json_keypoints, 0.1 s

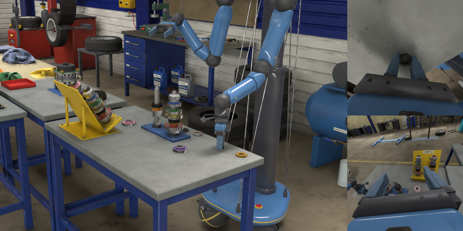R 459 -356 494, 91 28 -31, 30 -95 0, 94. L 526 230 15, 0 0 -100, -80 -60 0, 31. Base. Camera 2038 1685 815, -61 -73 -30, -77 64 1
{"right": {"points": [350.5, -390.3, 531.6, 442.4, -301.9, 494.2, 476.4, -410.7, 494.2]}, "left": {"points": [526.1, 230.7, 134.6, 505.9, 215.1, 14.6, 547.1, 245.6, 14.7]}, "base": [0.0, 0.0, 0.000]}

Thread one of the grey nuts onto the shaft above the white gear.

{"right": {"points": [350.9, -390.3, 531.5, 442.7, -301.9, 494.1, 476.7, -410.7, 494.1]}, "left": {"points": [526.4, 229.2, 150.3, 518.6, 222.9, 30.3, 534.9, 234.9, 30.3]}, "base": [0.1, 0.0, 0.000]}
